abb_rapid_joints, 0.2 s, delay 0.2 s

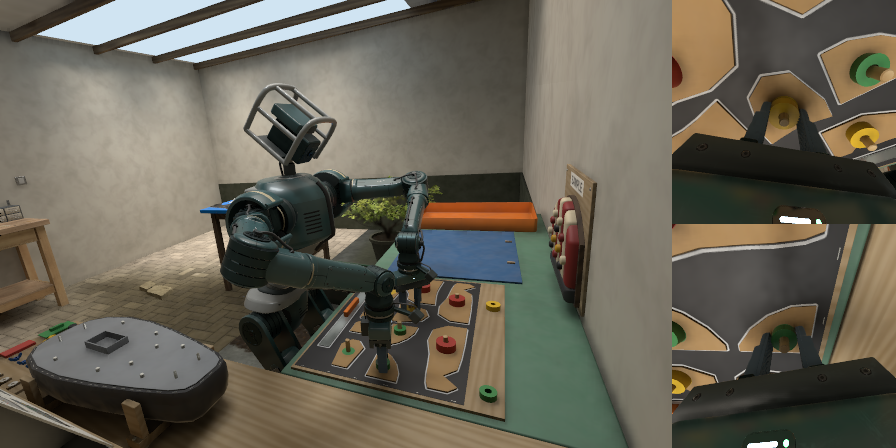R joints 98 55 -122 116 -98 66 -134, 388 -247 28, 0 0 -100, 27 -96 0, 33. L joints 94 14 -114 101 90 -67 41, 390 13 32, -1 1 -100, -70 -71 0, 37. Torso joints 394. Base. Camera 637 -907 559, -44 86 -25, 90 43 -10
T_ROB_R: MoveAbsJ [97.7,55.3,-121.8,116.1,-97.6,65.6,-134.2], vmax, fine, tool0;
T_ROB_R: g_MoveTo 32.9;
T_ROB_L: MoveAbsJ [93.6,13.8,-114.2,100.7,90.0,-66.9,41.4], vmax, fine, tool0;
T_ROB_L: g_MoveTo 36.5;
Set_torso [393.7];
Set_base [0.0,0.0,0.0];

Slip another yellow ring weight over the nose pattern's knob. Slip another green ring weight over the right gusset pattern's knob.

T_ROB_R: MoveAbsJ [97.4,55.0,-122.3,115.8,-98.0,64.9,-134.1], vmax, fine, tool0;
T_ROB_R: g_MoveTo 21.1;
T_ROB_L: MoveAbsJ [92.4,13.8,-114.1,100.2,88.8,-66.9,41.4], vmax, fine, tool0;
T_ROB_L: g_MoveTo 27.0;
Set_torso [398.5];
Set_base [0.0,0.1,0.0];
